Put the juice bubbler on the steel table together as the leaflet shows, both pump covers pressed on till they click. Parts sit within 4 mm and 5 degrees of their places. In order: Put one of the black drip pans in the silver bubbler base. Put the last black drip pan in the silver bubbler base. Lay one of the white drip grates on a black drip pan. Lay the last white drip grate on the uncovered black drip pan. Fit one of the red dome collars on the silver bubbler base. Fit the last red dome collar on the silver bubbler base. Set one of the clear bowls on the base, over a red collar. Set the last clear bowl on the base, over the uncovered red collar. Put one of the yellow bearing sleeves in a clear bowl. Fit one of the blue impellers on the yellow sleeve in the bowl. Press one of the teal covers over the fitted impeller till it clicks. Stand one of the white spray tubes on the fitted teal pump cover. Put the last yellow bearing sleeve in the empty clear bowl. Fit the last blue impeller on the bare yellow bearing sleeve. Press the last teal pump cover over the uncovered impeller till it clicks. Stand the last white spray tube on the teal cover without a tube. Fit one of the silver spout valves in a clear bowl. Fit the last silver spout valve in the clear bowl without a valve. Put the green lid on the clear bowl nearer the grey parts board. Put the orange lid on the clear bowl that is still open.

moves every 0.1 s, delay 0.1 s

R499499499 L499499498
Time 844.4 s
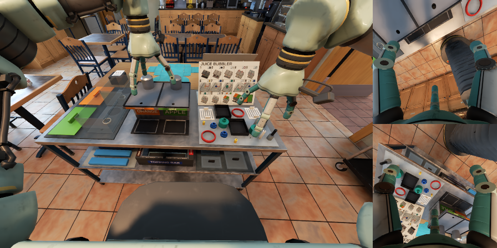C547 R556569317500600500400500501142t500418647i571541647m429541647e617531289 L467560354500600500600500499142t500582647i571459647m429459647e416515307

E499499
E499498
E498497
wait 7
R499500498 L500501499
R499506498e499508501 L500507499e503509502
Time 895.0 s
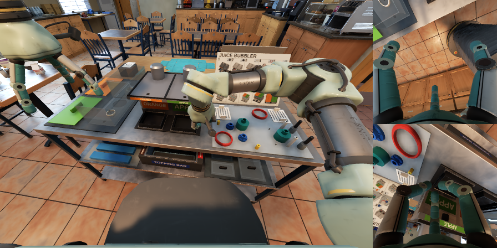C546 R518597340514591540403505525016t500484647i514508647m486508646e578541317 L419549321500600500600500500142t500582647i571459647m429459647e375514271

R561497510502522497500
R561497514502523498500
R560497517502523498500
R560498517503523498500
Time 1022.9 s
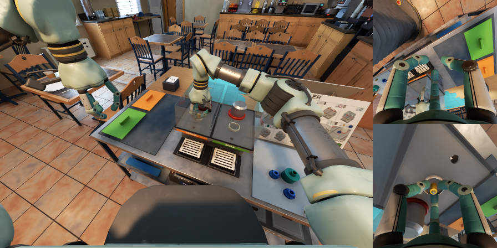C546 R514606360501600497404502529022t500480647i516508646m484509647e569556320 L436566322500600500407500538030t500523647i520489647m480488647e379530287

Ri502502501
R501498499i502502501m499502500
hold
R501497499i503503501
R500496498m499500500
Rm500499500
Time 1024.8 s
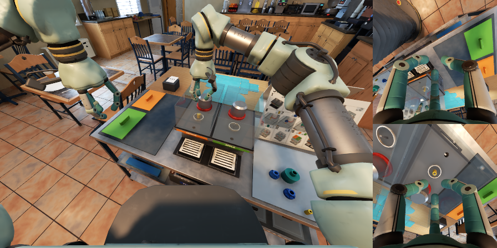C546 R515577360501600497404502529034t500475647i522513647m479512646e567536317 L436566322500600500407500538030t500523647i520489647m480488647e379530287

R542477468500502501500
R551492462
R553497460500502501500e558508483
R552499459500502500500e556511480
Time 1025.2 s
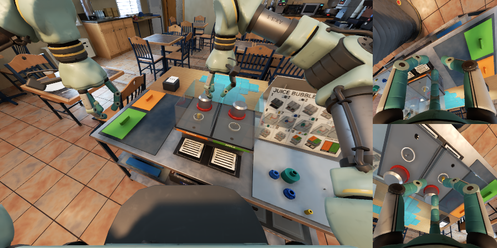C546 R529569349500600498405501530038t500473647i524514647m477514646e582530312 L436566322500600500407500538030t500523647i520489647m480488647e379530288

R551498459
R551499459499502499500
R551498459499502500500
R551498459500503500500
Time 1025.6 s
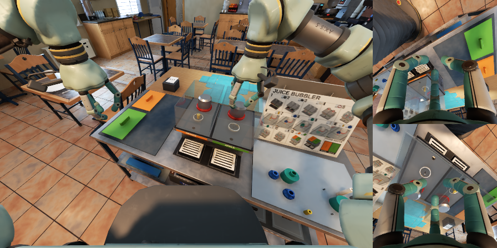C546 R547569335500600498405501533039t500473647i524514647m477514646e602534303 L436567322500600500407500538030t500523647i520489647m480488647e378531288

R551499459
R551499460500502500500
R551500460499502500500
R550504461499502500500
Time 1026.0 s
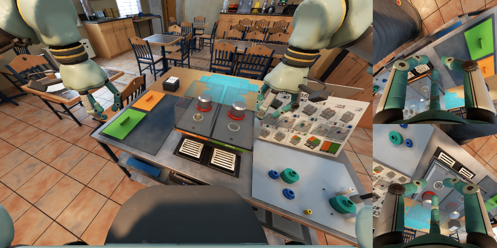C546 R565569321500600499406500535039t500473647i524514647m477514646e619536289 L436567322500600500407500538030t500523647i520489647m480488647e378531288

R548512461500502499500
R545522463500502499500
R541532466500503500500
R536541471
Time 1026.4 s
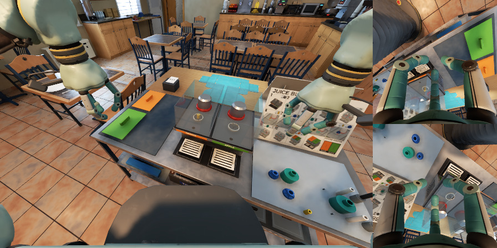C546 R582575307500600499407500538039t500473647i524514647m477514646e633541271 L436567322500600500407500538030t500523647i520489647m480488647e378531288

R532547474500502500500
R528551477500502499500
R527552477
R526553478500502500500
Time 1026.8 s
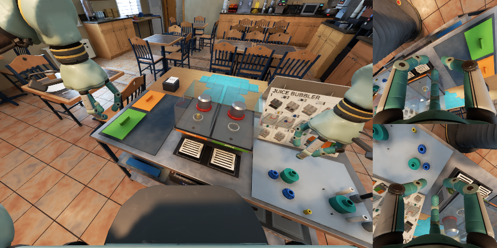C546 R594592298500600499408500540039t500473647i524514647m477514646e641551253 L436567322500600500407500538030t500523647i520489647m480488647e378531288

R526552478501502500500
R526552478501503500500
R526552478
R522552480500502500500
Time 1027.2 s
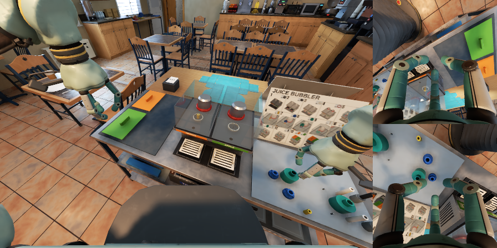C546 R603611291500600499410500543039t500473647i524514647m477514646e644556236 L436567322500600500407500538030t500523647i520489647m480488647e378531288

R518551484
R512546489501501500500
R507540494
R502532496
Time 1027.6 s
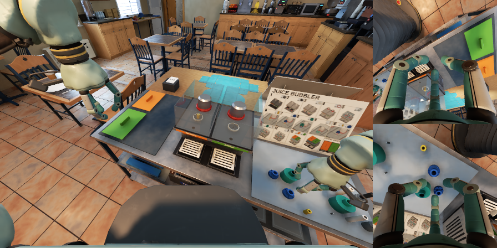C546 R610630286499600499410500544039t500473647i524514647m477514646e644557226 L436567323500600500407500538030t500523647i520489647m480488647e378531288

R500524498
R499513499
hold
hold
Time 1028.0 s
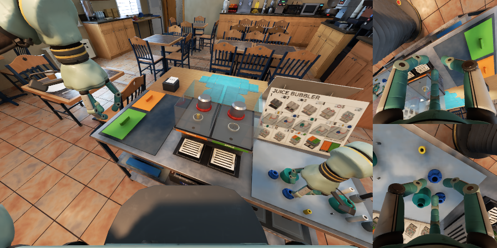C546 R610638285499600500410500544039t500473647i524514647m477514646e644557227 L436567323500600500407500538030t500523647i520489647m480488647e378531288

hold
R500499499
hold
hold
hold
R499498499
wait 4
R498499500
hold
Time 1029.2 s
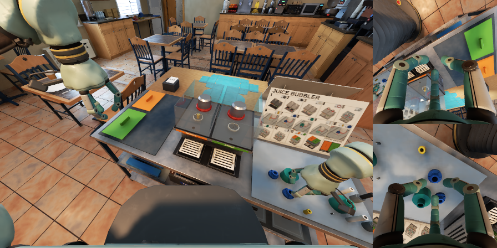C546 R610638286499600500410500544039t500473647i524514647m477514646e644557227 L436567323500600500407500538030t500523647i520489647m480488647e378531288

hold
R499498499
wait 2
R499507498
R499516498
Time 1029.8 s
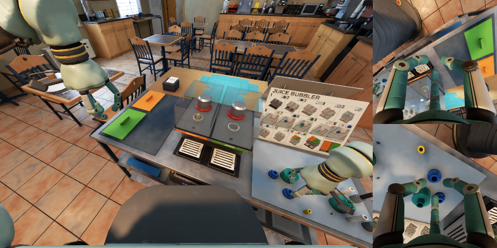C546 R610638286499600500410500544039t500473647i524514647m477514646e644557228 L436567323500600500407500538030t500523647i520489647m480488647e378531288

R499523498
R500524499500500499500t500504500i495497499m503498500
R500521499t500505500m504498500
R499518499t500505500i495497500m504498500
